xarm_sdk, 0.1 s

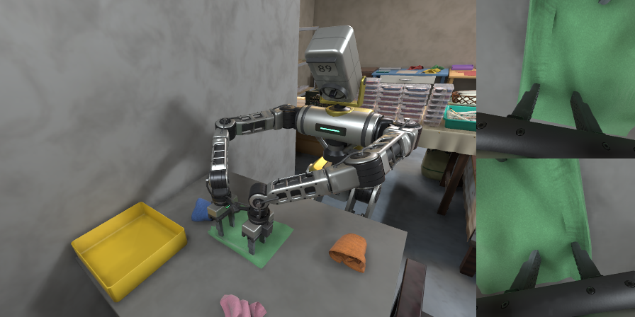R 532 -182 17, 3 5 -100, 100 5 3, 50. L 523 -43 17, 3 -8 -100, -100 -5 -2, 50. Base. Camera 943 330 637, -63 -63 -45, -68 73 -8
right.set_servo_cartesian([531.7, -181.9, 17.0, 178.2, -2.9, 92.8])
right.set_gripper_position(387)
left.set_servo_cartesian([522.6, -42.9, 17.4, -178.7, -4.7, -87.4])
left.set_gripper_position(389)
base.move(0.0, 0.0, 0.0)

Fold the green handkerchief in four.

right.set_servo_cartesian([531.8, -181.9, 15.1, 178.2, -2.9, 92.8])
left.set_servo_cartesian([522.5, -42.9, 16.4, -178.7, -4.7, -87.4])
